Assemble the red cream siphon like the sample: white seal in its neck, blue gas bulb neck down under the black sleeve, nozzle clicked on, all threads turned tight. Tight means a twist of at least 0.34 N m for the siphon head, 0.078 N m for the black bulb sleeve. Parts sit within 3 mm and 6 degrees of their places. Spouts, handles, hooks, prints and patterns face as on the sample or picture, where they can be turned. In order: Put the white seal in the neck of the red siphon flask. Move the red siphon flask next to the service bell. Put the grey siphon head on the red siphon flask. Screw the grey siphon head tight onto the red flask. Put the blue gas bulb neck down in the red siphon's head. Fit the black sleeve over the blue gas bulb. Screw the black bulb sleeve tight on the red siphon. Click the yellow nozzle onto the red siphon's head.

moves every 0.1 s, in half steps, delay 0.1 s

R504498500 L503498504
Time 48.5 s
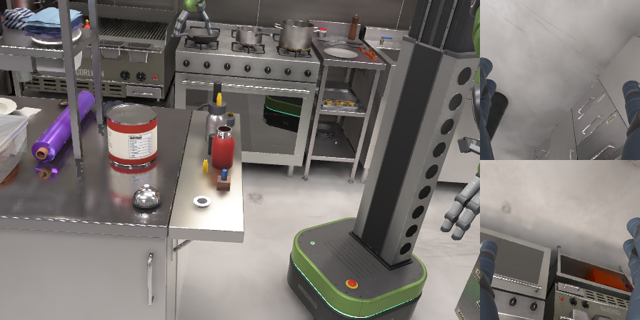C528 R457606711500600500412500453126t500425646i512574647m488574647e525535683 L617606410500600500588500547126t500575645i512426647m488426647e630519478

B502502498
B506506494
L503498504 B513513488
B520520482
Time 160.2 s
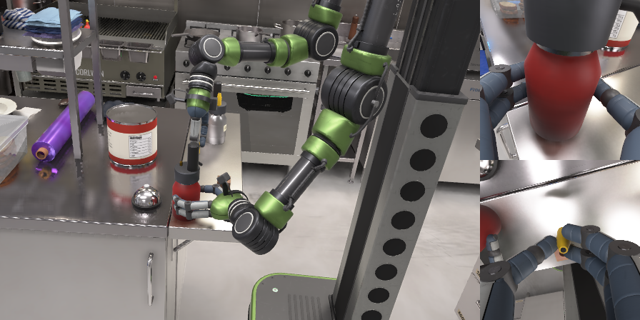C528 R482630508500600503510497599003t500490645i512510647m488510646e559571570 L481649474414517548549500587057t500538645i512464646m488464646e565573464

R478412387504500500500
R481412389504500500500
R487420395504500500500
R491432406
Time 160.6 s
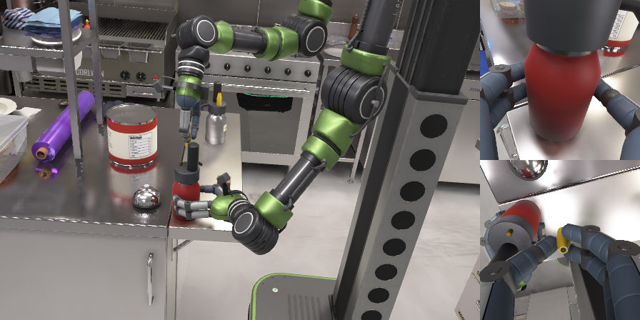C528 R478615490500600507510493599003t500490645i512510647m488510646e549566558 L481649474414517548549500587057t500538645i512464646m488464646e565573464

R495454422503500499500
R497474443
R500490463
hold
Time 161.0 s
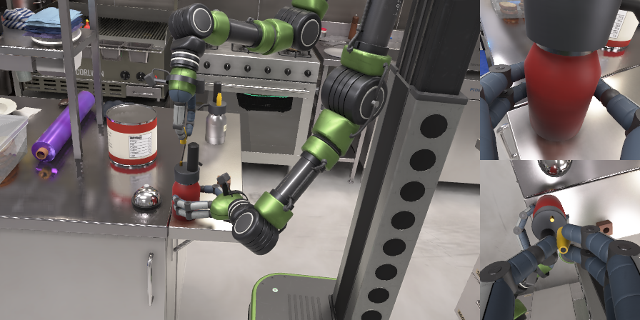C528 R477608477501600509510491599003t500490645i512510647m488510646e542560548 L481649474414517548549500587057t500538645i512464646m488464646e565573464

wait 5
R501500503
hold
hold
hold
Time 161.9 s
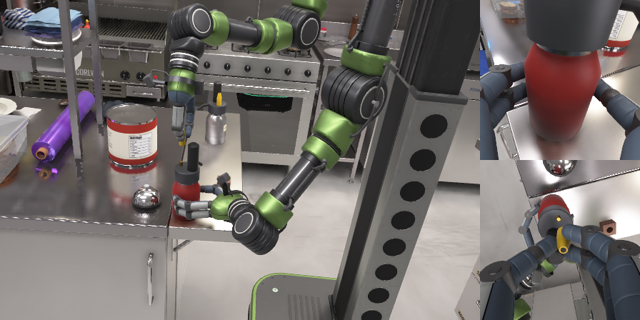C528 R477608475501600508510492599003t500490645i512510647m488510646e541559547 L481649474414517548549500587057t500538645i512464646m488464646e565573464

R503508504497500501500
R503516504496500503500
R503526504494500503500
R503526504491500504500
R502528505491500504500
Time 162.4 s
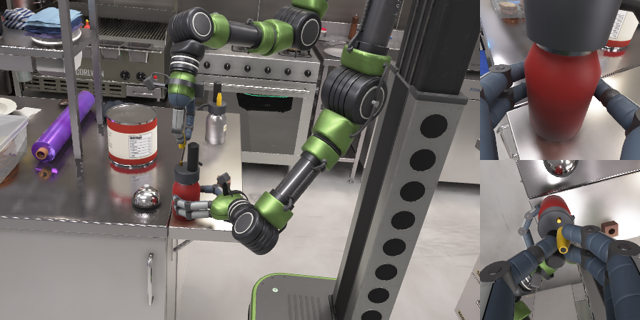C528 R476610475500600507510493599003t500490645i512510647m488510646e542560548 L481649474414517548549500587057t500538645i512464646m488464646e565573464

R502528505491500504500
R503524504493500505500
R503522504494500503500
R503520504
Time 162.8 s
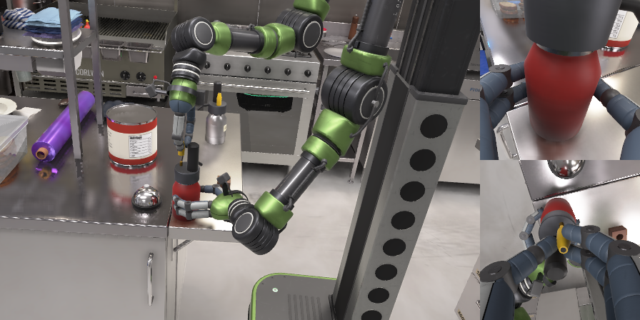C528 R476615476498600502510498599003t500490645i512510647m488510646e544561550 L481649474414517548549500587057t500538645i512464646m488464646e565573464

R501516503
R502510501
R502504501
hold
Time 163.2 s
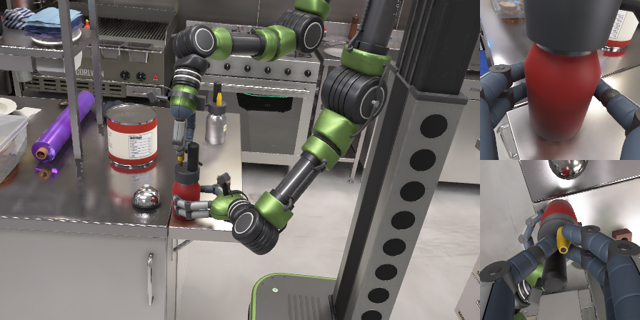C528 R476618476497600500510500599003t500490645i512510647m488510646e545562551 L481649474414517548549500587057t500538645i512464646m488464646e565573464

hold
Rt500510496i500489495
R502500501
R502502501498500499500
hold
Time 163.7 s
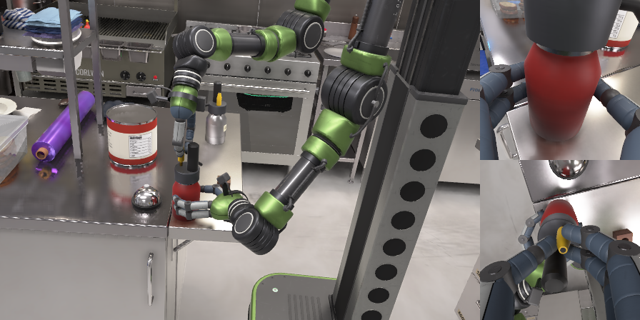C528 R477619476497600500510500599003t500490645i512510646m488510646e545562551 L481649474414517548549500587057t500538645i512464646m488464646e565573464

R502502501
R503504502
R503506504
R503508504
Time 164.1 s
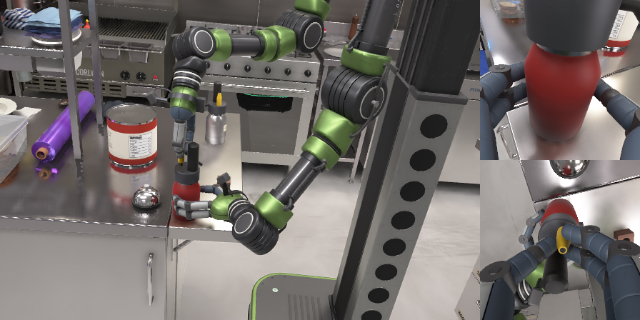C528 R477619476498600499510501599003t500489645i512510646m488510646e545562551 L481649474414517548549500587057t500538645i512464646m488464646e565573464

R503510504
R504512505
R504512505
hold
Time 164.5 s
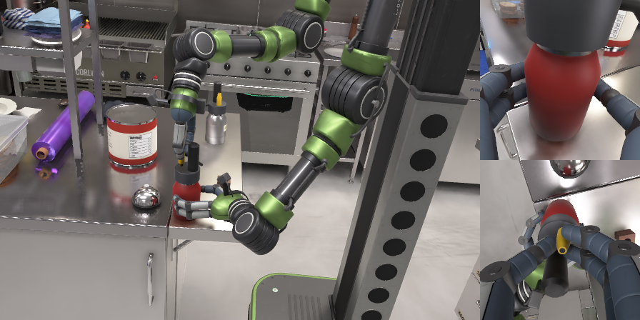C528 R477620475497600499511501599003t500489645i512510646m488509646e545562551 L482649474414517548549500587057t500538645i512464646m488464646e565573464

hold
hold
R503514506
R505518507
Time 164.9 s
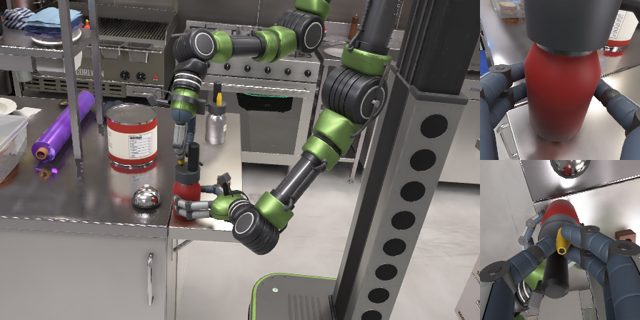C528 R477620475497600499511501599003t500489645i512510646m488509646e545562551 L482649474414517548549500587057t500538645i512464646m488464646e565573464

R507522508
R506524510
R506526510
R506528510t500511495i500491497m500493497
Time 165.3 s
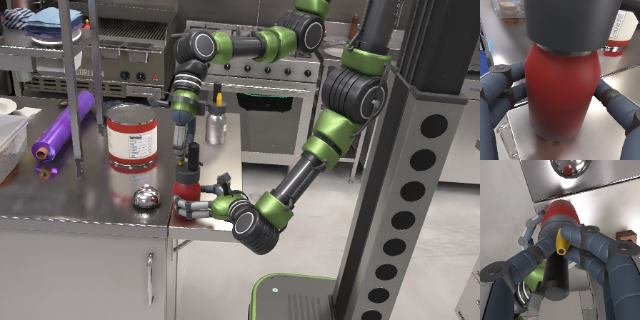C528 R477621475497600499511502599003t500489645i512509645m488508646e545562551 L482649474414517548549500587057t500538645i512464646m488464646e565573464

hold
R507520508
hold
hold
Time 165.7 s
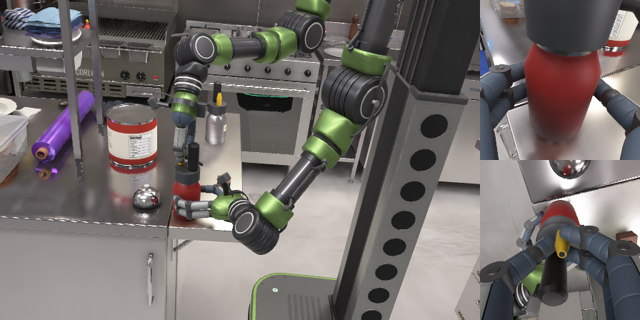C528 R477622476497600499511502599001t500489644i512508645m488507644e545562551 L482649474414517548549500587057t500538645i512464646m488464646e565573464

R507522508
R509526509
R508530511
R509532512
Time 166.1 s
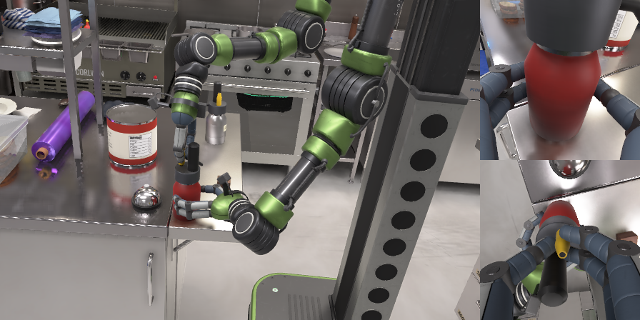C528 R477622476497600499511502599001t500489644i512508645m488507644e545562552 L482649474414517548549500587057t500538645i512464646m488464646e565573464

R508532511
R509532512
hold
R509528509
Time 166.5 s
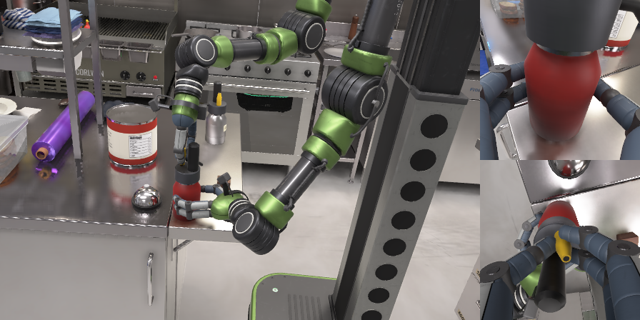C528 R477624476496600498511502599000t500489644i512507644m488507644e545563552 L482649474414517548549500587057t500538645i512464646m488464646e565573464

R509526509504500497500
hold
R509526509
hold
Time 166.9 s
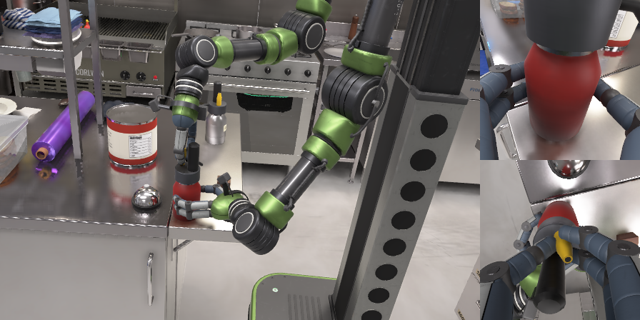C528 R477624476496600499511502599000t500490644i512507644m488507644e545563552 L482649474414517548549500587057t500538645i512464646m488464646e565573464

hold
R509528509
R510530510
R509532512
R509532512
R509534512
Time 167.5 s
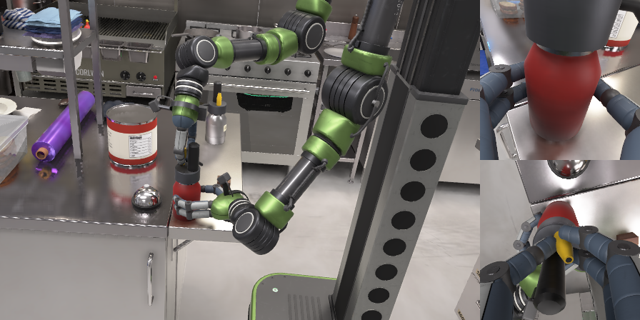C528 R477624476496600499511502599000t500490644i512507644m488507644e545563552 L482649474414517548549500587057t500538645i512464646m488464646e565573464

hold
hold
hold
hold
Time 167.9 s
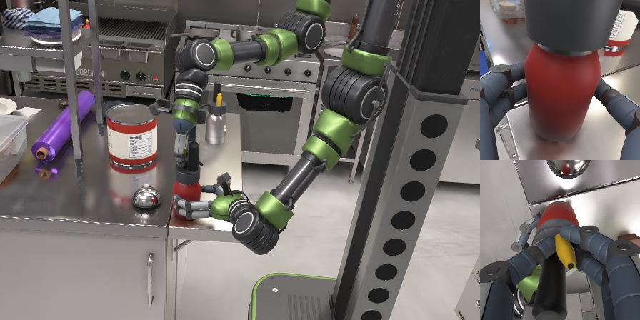C528 R477626476496600499511501599000t500489644i512509645m488504644e545563552 L482649474414517548549500587057t500538645i512464646m488464646e565573464

R507512508
R503508504
R500502500
R499498497
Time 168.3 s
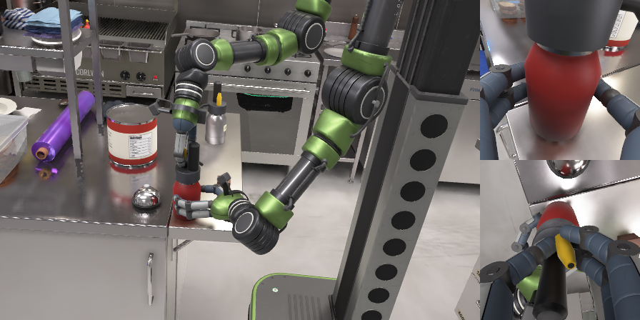C528 R477626476497600499511501599000t500489644i512509645m488504644e545563552 L482649474414517548549500587057t500538645i512464646m488464646e565573464

R499496497
R498496499
R498496499
hold
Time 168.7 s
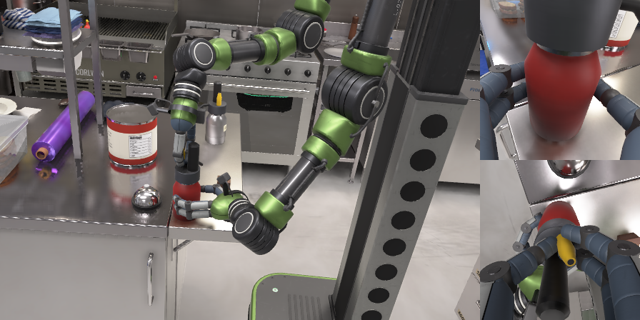C528 R477626476498600500511500599000t500491644i512510646m488505644e544562551 L482649474414517548549500587057t500538645i512464646m488464646e565573464

Ri500489495m500496498
hold
hold
R502492501
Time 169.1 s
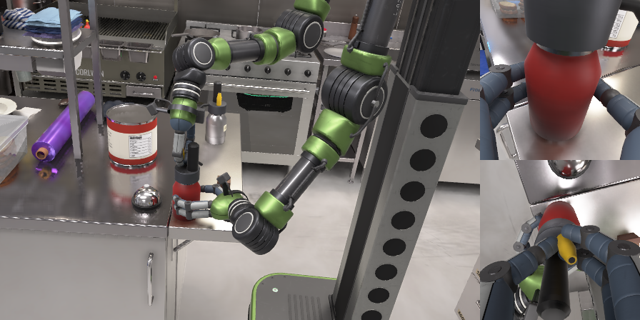C528 R477625476498600500511500599000t500491644i512510646m488505644e544562551 L482649474414517548549500587057t500538645i512464646m488464646e565573464

R502488501
R502480501
R502474501
R503474504
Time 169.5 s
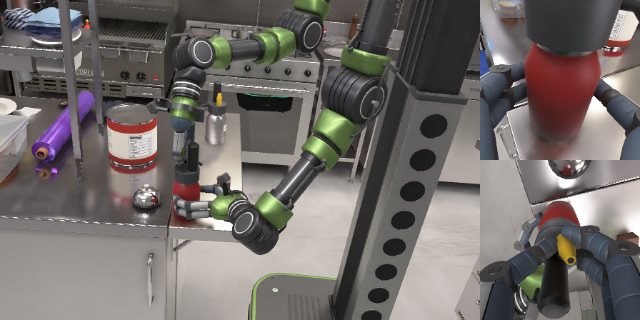C528 R476624475497600500511500599000t500491644i512510646m488505644e544562551 L481649474414517548549500587057t500538645i512464646m488464646e565573464

R503476504
R503478504
R503480504
hold
